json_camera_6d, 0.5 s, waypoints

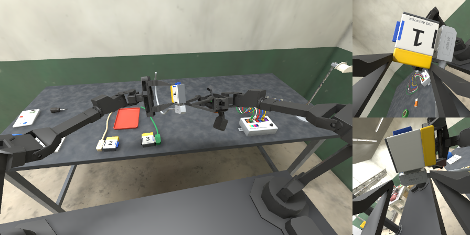R 53 -46 566, -94 13 -31, -33 -17 93, 66. L -17 -86 591, 98 -8 -15, 11 97 20, 61. Camera 665, 0 -75 -66
{"right": {"position": [0.053, -0.046, 0.566], "rotation": [-0.068, -0.976, -0.205, -0.326, -0.173, 0.930], "gripper": 0.066}, "left": {"position": [-0.017, -0.086, 0.591], "rotation": [-0.130, 0.215, -0.968, 0.114, 0.973, 0.201], "gripper": 0.061}}

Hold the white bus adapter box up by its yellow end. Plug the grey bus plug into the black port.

{"right": {"position": [0.074, -0.045, 0.568], "rotation": [-0.073, -0.977, -0.199, -0.321, -0.166, 0.932], "gripper": 0.066}, "left": {"position": [-0.079, -0.106, 0.633], "rotation": [0.144, 0.055, -0.988, 0.022, 0.998, 0.059], "gripper": 0.056}}
